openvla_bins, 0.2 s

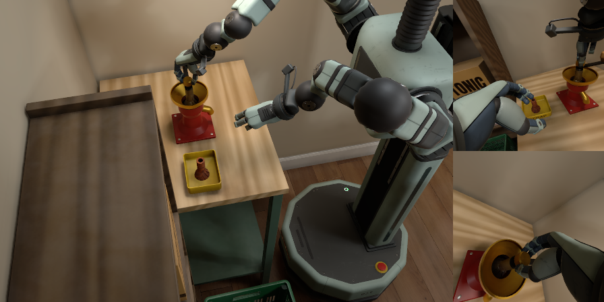R -113 -208 1221, 2 62 78, -88 -36 31, 20, tips 12 23 104, 20 56 105, 6 55 105, -9 35 48. L 59 -87 1098, -23 11 97, 91 -33 25, 42, tips 13 -12 104, 20 -66 105, 5 -66 105, -9 -34 55. Base. Camera 1833, -2 -62 -78

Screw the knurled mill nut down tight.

127 128 129 130 179 192 16 128 126 129 128 130 129 127 129 128 128 128 128 128 128 128 128 128 128 133 128 128 128 128 128 128 128 128 128 128 128 128 128 128 128
